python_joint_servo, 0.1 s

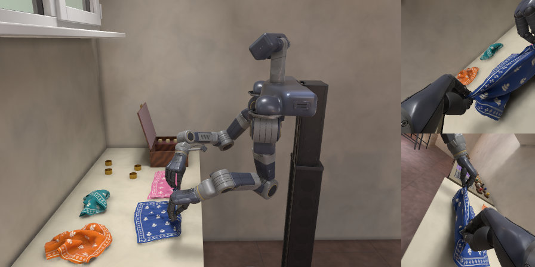R joints 21 44 -69 88 65 -62 -32, 442 84 911, 3 18 -98, 16 97 18, 0, tips 16 46 122, 22 51 126, 3 46 126, -13 47 122, -27 49 109. L joints 87 -18 -39 123 33 -72 -52, 404 319 912, 34 1 -94, -94 -2 -34, 0, tips 17 -49 122, 23 -55 127, 5 -40 121, -12 -47 122, -28 -49 109. Torso joints 613. Base. Camera 165 1309 1542, 13 -95 -29, -99 -14 0
right.servo_j([0.371, 0.762, -1.199, 1.541, 1.134, -1.075, -0.562])
right.gripper.move(0.000)
right.move_thumb(0.016, 0.046, 0.122)
right.move_index(0.022, 0.051, 0.126)
right.move_middle(0.003, 0.046, 0.126)
right.move_ring(-0.013, 0.047, 0.122)
right.move_little(-0.027, 0.049, 0.109)
left.servo_j([1.522, -0.312, -0.679, 2.154, 0.568, -1.253, -0.906])
left.gripper.move(0.000)
left.move_thumb(0.017, -0.049, 0.122)
left.move_index(0.023, -0.055, 0.127)
left.move_middle(0.005, -0.040, 0.121)
left.move_ring(-0.012, -0.047, 0.122)
left.move_little(-0.028, -0.049, 0.109)
torso.move(0.613)
base.move(0.000, 0.000, 0.000)

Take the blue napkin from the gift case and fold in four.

right.servo_j([0.402, 0.712, -1.238, 1.569, 1.093, -1.076, -0.565])
right.move_thumb(0.021, 0.075, 0.103)
right.move_index(0.018, 0.026, 0.113)
right.move_middle(0.005, 0.036, 0.119)
right.move_little(-0.028, 0.049, 0.109)
left.servo_j([1.515, -0.394, -0.583, 2.145, 0.617, -1.249, -1.037])
left.move_thumb(0.020, -0.080, 0.103)
left.move_index(0.018, -0.026, 0.113)
left.move_middle(0.005, -0.037, 0.119)
